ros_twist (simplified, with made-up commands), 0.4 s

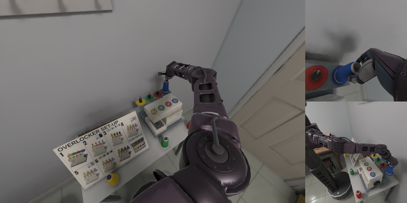R 511 -618 273, 1 0 -100, 69 -72 1, 22, tips 12 15 104, 12 61 105, 5 38 53, -9 36 47, -18 35 43. Base. Head -45 46. Camera 108 -61 756, 49 -49 -72, -71 -71 0

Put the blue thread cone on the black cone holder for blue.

twist: {linear: {x: 0.000, y: 0.001, z: 0.003}, angular: {x: 0.00, y: 0.00, z: 0.05}}
gripper: {position: 0.028}
thumb: {thumb_x: -0.002, thumb_y: -0.044, thumb_z: 0.005}
index: {index_x: -0.005, index_y: 0.040, index_z: 0.007}
middle: {middle_x: 0.000, middle_y: 0.000, middle_z: 0.000}
ring: {ring_x: 0.000, ring_y: 0.000, ring_z: 0.000}
little: {little_x: 0.000, little_y: 0.000, little_z: 0.000}
cmd_vel: {linear: {x: 0.000, y: 0.000}, angular: {z: 0.000}}
head: {pan: 0.00, tilt: 0.00}
